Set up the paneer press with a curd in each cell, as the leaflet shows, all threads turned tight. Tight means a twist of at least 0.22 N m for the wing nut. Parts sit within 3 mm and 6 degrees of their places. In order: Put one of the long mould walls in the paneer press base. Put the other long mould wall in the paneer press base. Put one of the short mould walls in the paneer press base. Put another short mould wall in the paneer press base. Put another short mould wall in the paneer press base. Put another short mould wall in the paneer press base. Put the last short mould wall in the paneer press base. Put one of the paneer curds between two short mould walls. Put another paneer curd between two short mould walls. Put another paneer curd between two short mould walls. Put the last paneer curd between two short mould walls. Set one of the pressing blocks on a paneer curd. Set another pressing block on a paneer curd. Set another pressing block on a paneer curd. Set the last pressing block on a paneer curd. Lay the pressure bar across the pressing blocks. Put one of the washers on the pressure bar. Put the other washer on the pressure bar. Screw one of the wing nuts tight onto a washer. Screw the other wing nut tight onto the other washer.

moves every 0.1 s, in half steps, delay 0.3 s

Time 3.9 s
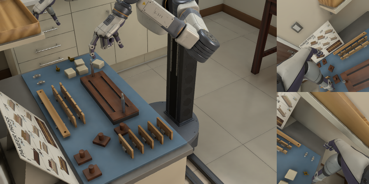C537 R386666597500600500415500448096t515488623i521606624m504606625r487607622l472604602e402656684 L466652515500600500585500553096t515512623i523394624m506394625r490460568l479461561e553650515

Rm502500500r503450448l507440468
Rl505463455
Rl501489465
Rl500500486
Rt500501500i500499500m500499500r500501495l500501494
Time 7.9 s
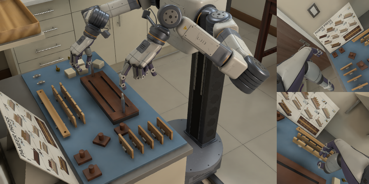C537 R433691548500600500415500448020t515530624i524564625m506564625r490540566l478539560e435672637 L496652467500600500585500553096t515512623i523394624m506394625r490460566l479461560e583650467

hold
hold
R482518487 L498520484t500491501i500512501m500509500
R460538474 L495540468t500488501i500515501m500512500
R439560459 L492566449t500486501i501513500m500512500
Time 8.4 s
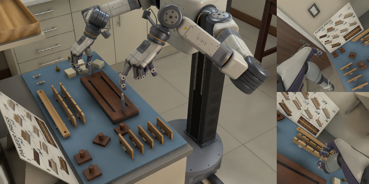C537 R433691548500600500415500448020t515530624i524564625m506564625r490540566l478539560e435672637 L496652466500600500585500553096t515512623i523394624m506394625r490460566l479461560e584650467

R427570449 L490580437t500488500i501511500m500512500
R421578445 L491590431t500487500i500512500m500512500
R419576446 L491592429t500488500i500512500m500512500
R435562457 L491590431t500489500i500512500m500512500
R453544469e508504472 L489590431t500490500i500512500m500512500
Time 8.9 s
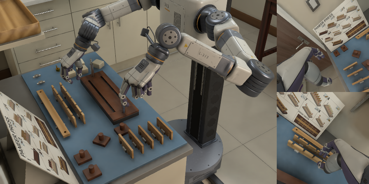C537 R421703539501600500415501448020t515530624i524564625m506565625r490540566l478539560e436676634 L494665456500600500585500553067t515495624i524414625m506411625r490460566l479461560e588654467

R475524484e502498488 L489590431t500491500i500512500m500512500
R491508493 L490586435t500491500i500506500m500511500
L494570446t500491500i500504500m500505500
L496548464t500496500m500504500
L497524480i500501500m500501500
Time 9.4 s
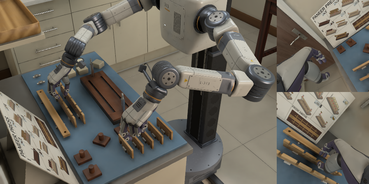C537 R408715531501600500415501448020t515530624i524564625m506565625r490540566l478539560e439678626 L491688438500600501585499553032t515478625i524433626m506430625r490460566l479461560e590660468

Lt500496499i500503499m500504499r500500499l500500499
Lt500499500i500501500m500501500r499500500l501500500
Lt500499500i500499500
Li500499500
R500508500
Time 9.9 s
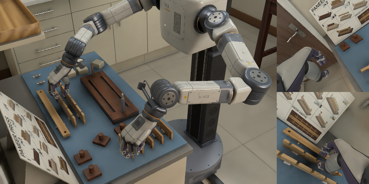C537 R408715531500600500415500448020t515530624i524564625m506565625r490540566l478539560e439678626 L490697431500600500585500553019t515471624i524437625m506436625r490460566l479461559e589663468

R500524500 Lr501500500
R500540500
R500546500
R500540500t500504500i500495500m500495500
R502526500
R502516500t500504500i500495500m500495500
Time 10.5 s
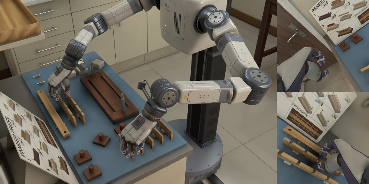C537 R408720531500600500415500447020t515530624i524564625m506565625r490540566l478539560e440680627 L490696432500600500585500553020t515471624i524436625m506436625r490460566l479461560e589663468

Rt500504500i500495500m500495500
Ri500495500m500495500
Rt500504500i500494500m500495500
Rt500504500i500494500m500495500
Rt500503499i499498499m500499499
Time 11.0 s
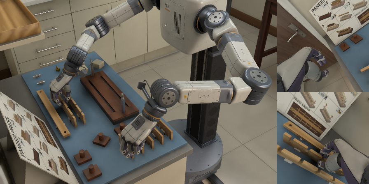C537 R408726531500600500415500448009t515534624i524558626m506558625r490540566l478539560e441683627 L490696432500600500585500553020t515471624i524436625m506436625r491460566l479461560e589663468

Rt501507497i499497498m500498498r500500498l501500499
Rt501512495i498496497m500496497r500500497l501500497
Rt501511496r500500497
R500494500i499494498r500500497l501500497
R500470500m499495498r500500497
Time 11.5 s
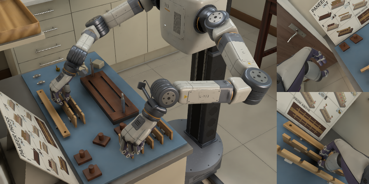C537 R408726531500600500415500448004t515536624i524555626m506555625r490540566l479539559e441683627 L490696432500600500585500553020t515471624i524436625m506436625r491460566l479461560e589663468

R505440503r500500497l500500498
R524414510r500500497l500500498
R548404521e482464515
R574410533r500501497l500501498e483470523
R594428542e489482522
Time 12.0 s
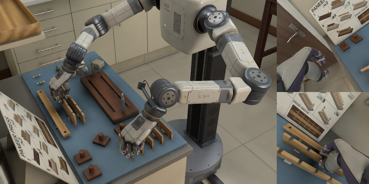C537 R409720531500600500415500448003t515537624i524555625m506555625r490540561l479539555e440681627 L490696431500600500585500553020t515471624i524436625m506436625r491460566l479461560e589663468

R602442547e493492521
R606444546502502498500r499501499l500501499e496492511
R606448546e498492498
R608450546e493476495
R613462549r500501499l500501499e484446500
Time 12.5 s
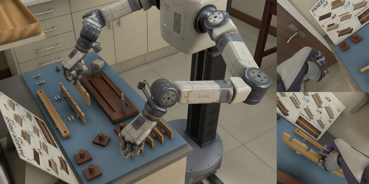C537 R427700539500600499415499448002t515537624i524555625m506555625r491541557l479540552e437676632 L490696432500600500585500553020t515471624i524436625m506436625r491460566l479461560e589663468

R611482550500502500500e482422499
R594530542e484432504
R568574532e493460505
R535604517e500506510
R513604506e506538511
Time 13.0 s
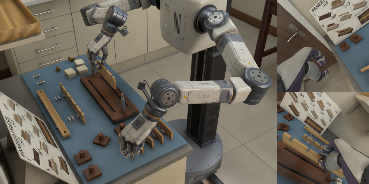C537 R454690551500600499414499449002t515537624i524555626m506555625r490542556l478542551e434666633 L490696431500600500585500553020t515471624i524436625m506436625r491460566l479461560e589663468

R502588502502500498500e507542509
R500560500
R500530500
hold
hold
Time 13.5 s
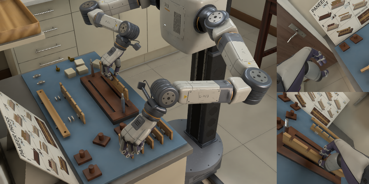C537 R463712555500600500414500449002t515537624i524555626m506555625r490542556l478542551e434667635 L490696432500600500585500553020t515471624i524436625m506436625r491460566l479461560e589663468

hold
R496498499505500503500
R493500497509500509500
R495504495509500507500
R499508496505500503500
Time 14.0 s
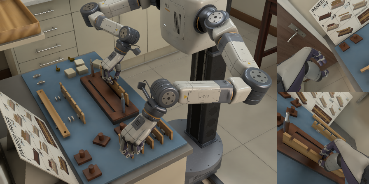C537 R463716555500600500414500449002t515537624i524555626m506555625r490542556l478542551e434669635 L490696432500600500585500553020t515471624i524436625m506436625r491460566l479461560e589663468

R502510502502498502500
R505510503500496500500
R504508497
R503508493498500498500
R501508496496502499500
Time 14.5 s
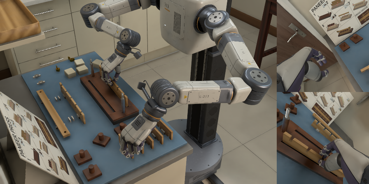C537 R462717555496600505414499449002t515537624i524555626m506555625r490542556l478542551e435669632 L490696431500600500585500553020t515471624i524436625m506436625r491460566l479461560e589663468

R500510500493502497500
R499510504493500497500t503509497i498493497r500501500
R499510504495500497500
hold
R500502500498500498500
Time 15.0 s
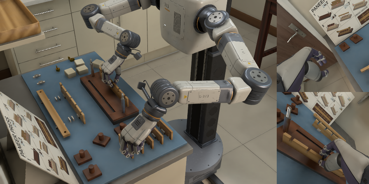C537 R462719554498600502414499449002t514537623i524554625m506555625r490542556l478542551e435671633 L490696432500600500585500553020t515471624i524436625m506436625r491460566l479461560e589663468

hold
hold
Rt502507498i499496498m500496498
Rt500502499i500498499m500499499
R500498500t500499500i500501500m500501500
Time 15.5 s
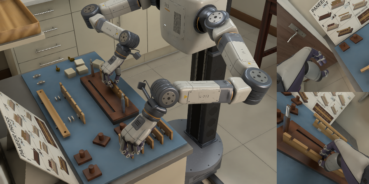C537 R462720555499600500414499448002t515537624i523554625m506554625r490543556l478542551e435672636 L490696432500600500585500553020t515471624i524436625m506436625r491460566l479461560e589663468

Rt500497500i500503500m500503500
Rt500495500i500505500m500505500
Rt500493500i500508500m500508500r500499502l501498502
Rt500496500r500498506l500499503
Rr500499504l500498506
R500488500r500499503l500499504
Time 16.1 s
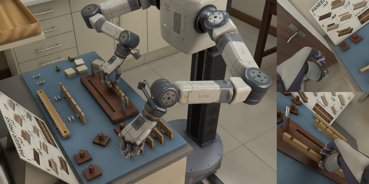C537 R462720555499600500414499449009t515534624i523557625m506557625r490543556l478542551e435672636 L490696432500600500585500553020t515471624i524436625m506436625r491460566l479461560e589663468

R500464500r500500502l500500502
R481448493t500500501l501500502e492466499
R450452479r500500502e489460508
R418470466r500500502e492466511
R401492459r500500502l500500502
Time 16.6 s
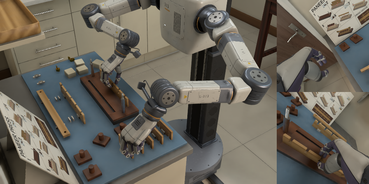C537 R462717555499600500414499449019t515529624i524564625m506564625r490541562l478540557e435671635 L490696432500600500585500553020t515471624i524436625m506436625r491460566l479461560e589663468

R392508456500498498500r500500502
R392514456
R390516456r500499501e501498492
R394518458e502496484
R407514462
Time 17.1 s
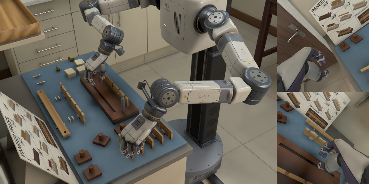C537 R443711547500600500414500448020t515529625i524564625m506564625r490541565l478539559e433664637 L490696432500600500585500553020t515471624i524436625m506436625r491460566l479461560e589663468

R431512470
R459508482
R483504493
R496500499
hold
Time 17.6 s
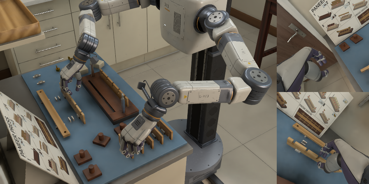C537 R419715537501600500415501448019t515529625i524564625m506564625r490540566l478540560e433664634 L490696431500600500585500553020t515471624i524436625m506436625r491460566l479461560e589663468

hold
R500518500
R500536500
R502546500
R500544500t500506500i500496500m500495500
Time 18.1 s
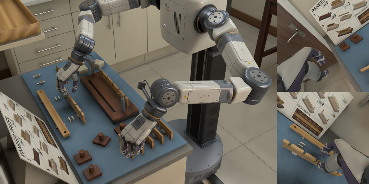C537 R417715536500600500415500448019t515529625i524564625m506564625r490540566l478540560e434664633 L490696432500600500585500553020t515471624i524436625m506436625r491460566l479461560e589663468

R500534500
R500522500t500506500i500496500m500495500
R500508500t500506500i500496500m500495500
Rt500505500i500496500m500495500
Rt500505500i500495500m500495500
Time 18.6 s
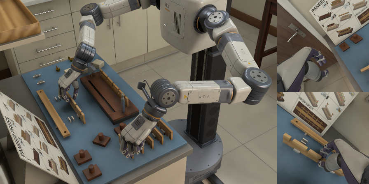C537 R417725536500600500415500448011t515534625i524560625m506560625r490540566l478540560e435669633 L490696432500600500585500553020t515471624i524436625m506436625r491460566l479461560e589663468

Rt500500499i500495500m500500499
Rt500505499i500499500m500498499
Rt501511497i499498499m500496498r500500499l500500499
Rt501515495i499497498m500494498r500500497l501500497
Rt501514495i499495497m500493497
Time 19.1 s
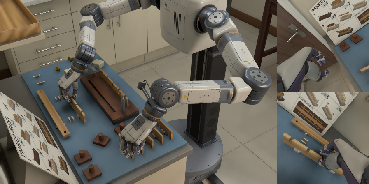C537 R417726536500600500415500448005t515537625i524556626m506556625r490540566l478540560e435670633 L490696432500600500585500553020t515471624i524436625m506436625r491460566l479461560e589663468

Ri499494498r500500497l501500497
R500484500r500500497e496486501
R504456501r500500497l500500498e492470503
R528438508
R568438522r500500497l500501498
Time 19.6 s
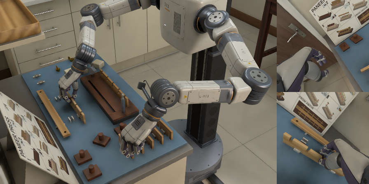C537 R417726536500600500415500448002t515540625i524557625m507557626r490540562l479540556e435670633 L490696432500600500585500553020t515471624i524436625m506436625r491460566l479461560e589663468

R602452533
R617462539500502500500t502512496r500501498l500501498e497492509
R611474537e498494502
R598488533502502498500e501500494
R570508524502502498500t501512496m499493497r499501499l500501498e503508491 L500500500
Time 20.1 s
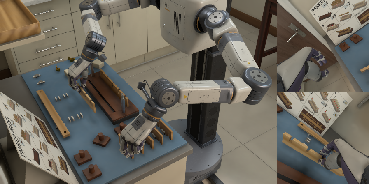C537 R431713541500600499415500448002t515540625i524557626m507557626r491540558l479541553e433665636 L490696432500600500585500553020t515471624i524436625m506436625r491460566l479461560e589663468

R536528511
R510532502
R500520500r500501499
hold
hold
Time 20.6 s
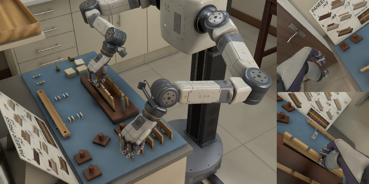C537 R449714547500600500414500449002t515540625i524557626m507556626r490541557l478542551e433665635 L491696432500600500585500553020t515471624i524436625m506436625r491460566l479461560e589663468

hold
R500500500499498504500
R498500500497496509500
R498500500504496510500
R498500498507500509500
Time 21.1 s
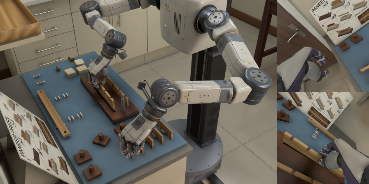C537 R449715547500600500414500449002t515540625i524557626m507556626r490542556l478542551e434667635 L491696432500600500585500553020t515471624i524436625m506436625r491460566l479461560e589663468

R499504496509502505500
R502510498
R502510502502498502500
R505510503500496500500
R504508499
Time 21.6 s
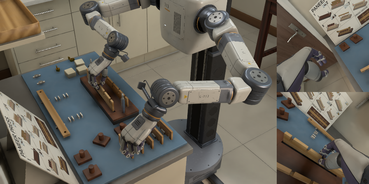C537 R448716547494600503414497448002t515540625i524557626m507556626r490542556l478542551e434666633 L491696431500600500585500553020t515471624i524436625m506436625r491460566l479461560e589663468

R503508493498500498500
R501508494496502499500
R500510500493500497500
R499510504493500497500
R499510504493500497500
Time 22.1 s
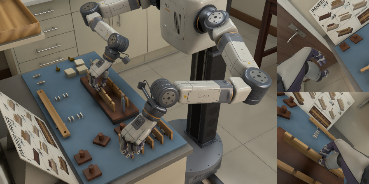C537 R449718546494600503415497447002t515539625i524557626m507556626r490542556l478542551e434668633 L490696432500600500585500553020t515471624i524436625m506436625r491460566l479461560e589663468

hold
hold
hold
Rt501506498i499497498m499497498
R500500500t501500500i500499500m500499500
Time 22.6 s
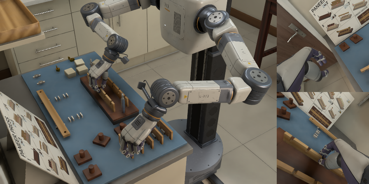C537 R449720547496600498415496448002t515539625i524556626m507556626r490542556l478542551e434670636 L490696432500600500585500553020t515471624i524436625m506436625r491460566l479461560e589663468

Rt500498500i500502500m500502500
Rt500496500i500504500m500504500
Rt500491499i500510500m500509499r500499502l500499501
Ri500507500m500507500r500497503l501497503
Rt500495500i500503500m500503500r500499506l501498505
Ri500499500r500500504
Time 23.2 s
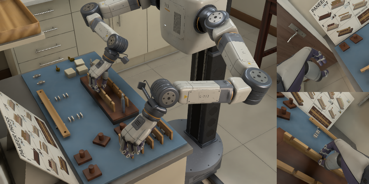C537 R449720547496600499415496448007t515537625i524559625m507558626r490542556l478542551e434670636 L490696432500600500585500553020t515471624i524436625m506436625r491460566l479461560e589663468

R500484500r500499503l500500502 L498506510502500502500
R498454502r500500502l500500503e492472503 L494516525507500503500
R485430521500500498500r500500502e488456524 L489530548511500506500
R466426552r500500502l500500503 L484542569518500511500
R446432581r500500502 L479550586520500513500
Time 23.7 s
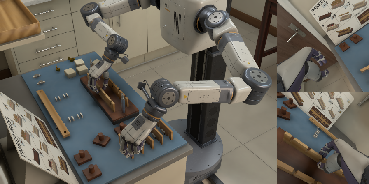C537 R449719547496600499415496448020t515529625i524564626m507564625r490540562l479539556e434670636 L490697432500600501585500553020t515471624i524436625m506436625r491460566l479461560e589663469

R436442599 L476552593523500515500e517510505
R433452603502500498500r500501501 L476554593523500515500
R431456606 L479554588523500515500
R431466604e528468629 L483546573520500511500
R431480606 L488536552515500508500
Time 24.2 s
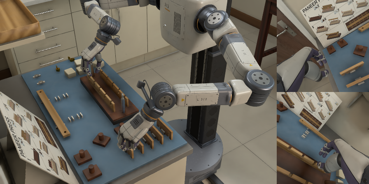C537 R439703561497600498415497448020t515529625i524564626m507564625r490540565l478539559e432660653 L486707450491598515585500553020t515471624i524436625m506436625r491460566l479461560e592666470

R428492610502500498500 L493522531
R426498613 L496510515
R426502613
R428502610
R428502610500500498500
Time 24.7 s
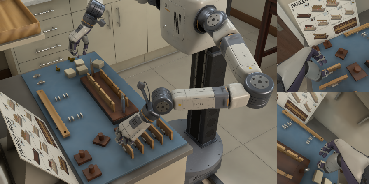C537 R422696587498600499415498447020t515529625i524564626m507564625r490540566l478539559e440654684 L481717467482594529585500553020t515471624i524436625m506436625r491460566l479461560e594669471

R428502610
R434502599
R449502579502500500500
R469500547
R485500521
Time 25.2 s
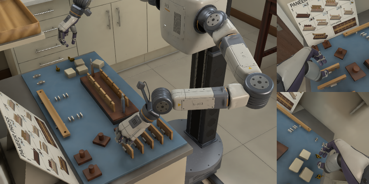C537 R404696615500600499415500447020t515529625i524564626m507564625r490540566l478539559e455652706 L481717467482594529585500553020t515471624i524436625m506436625r491460566l479461560e594670471

hold
hold
hold
L498516500
L498530500
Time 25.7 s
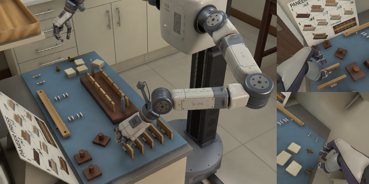C537 R397696626500600500415500447020t515529625i524564626m507564625r490540566l478539559e460651711 L481717467482594529585500553020t515471624i524436625m506436625r491460566l479461560e594670471

L500542500
L500538500500500502500t500495500i500504500m500505500
L500530502
L498518500t500495500i500504500m500505500
Lt500495500i500504500m500505500
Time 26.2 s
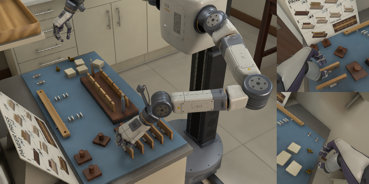C537 R397696626500600500415500447020t515529625i524564626m507564625r490540566l478539559e460651711 L481722467482594529585500553020t515471624i524436625m506436625r491460566l479461560e593671471

L500502500t500496500i500504500m500505500
Lt500496500i500504500m500506500
Lt500501500i500505500m500500499
Lt500498499i499500500m500502499
Lt500493498i499501499m500504498r500500499l500500499
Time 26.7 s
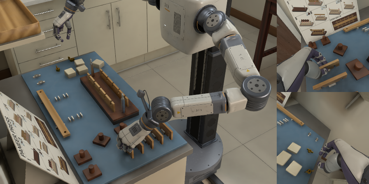C537 R397696626500600500415500447020t515529625i524564626m507564625r490540566l478539559e460651711 L481727467482594529585500553006t515464625i524442625m506443626r491460566l479461560e593673472

Lt501487497i499502499m500506498r500500497l500500497
Lt501486496i499505498m500507497
Lt501488496r500500497l501500497
L500486500i499506498r500500497l501500497
L498458502500502500500
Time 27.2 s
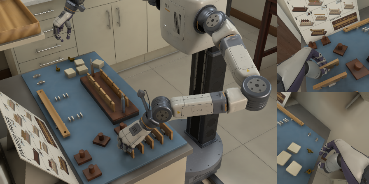C537 R397696626500600500415500447020t515529625i524564626m507564625r490540566l478539559e460651711 L481726467482594529585500553004t515463625i523444625m506445626r491460565l479461559e593673472

L491432520498510500500r499500497l500500498
L480420552496522499500
L468426582494534499500r500500497l500500498
L459438601492542499500e446500492
L454452610492546499500
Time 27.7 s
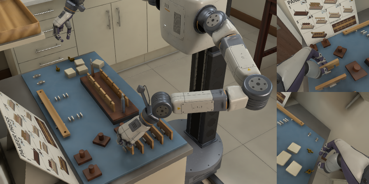C537 R397696626500600500415500447020t515529625i524564626m507564625r490540566l478539559e460651711 L481719468482594529586501551003t515463624i524444625m507445626r491460561l479461554e593671471

L453458615492548499500r500499499l500499499
L455468614493548497500
L454476618495550497500
L452486619498550498500r499499499l500499499
L452492619498550498500
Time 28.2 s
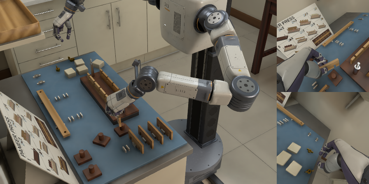C537 R397696626500600500415500447020t515529625i524564626m507564625r490540566l478539559e460650711 L471705493493596527598502518003t516463624i524444625m507445626r491460558l479461552e579672470

L452494619500550498500e391508527
L452494619499550496500r500498499l500499500
L452494619501550496500
L452494623504550497500
L452494621506550497500
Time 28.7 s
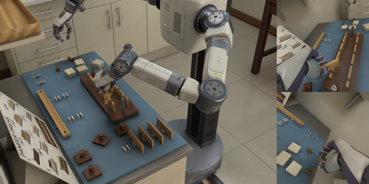C537 R397696626500600500415500447020t515529625i524564626m507564625r490540566l478539559e460650711 L460701522506597524597500475003t516463624i524444625m507445626r490459557l478459551e554676474

L454494618505550495500
L454494618505550495500
L453496617508548497500
L459502601508542497500
L469514578508532497500
